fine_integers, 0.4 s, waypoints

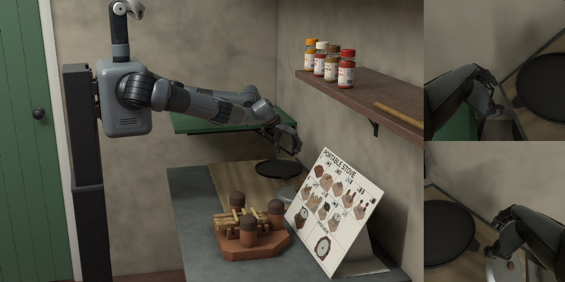R 718 65 153, 0 0 -100, 99 -13 0, 51, tips 17 13 123, 27 81 125, 6 81 124, -16 81 121. L 748 311 154, 1 10 -99, -99 12 0, 51, tips 16 -13 124, 27 -81 125, 6 -81 125, -13 -40 66. Base. Camera -93 -1798 845, 24 92 -31, 97 -26 -3
71784,6495,15283,-23571,-20761,-35,5118,1699,1308,12336,2662,8061,12470,560,8090,12438,-1563,8097,12112,74828,31109,15361,-20273,22984,1035,5099,1637,-1326,12393,2661,-8053,12480,560,-8097,12462,-1313,-4041,6625,0,0,0

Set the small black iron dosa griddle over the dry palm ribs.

71780,6471,5917,-23570,-20770,-45,5138,1711,1341,12328,2660,8023,12539,560,8077,12437,-1598,8077,12111,74814,31015,6000,-20270,22981,1027,5084,1645,-1309,12393,2631,-8074,12480,560,-8100,12491,-1330,-4039,6635,3,0,3
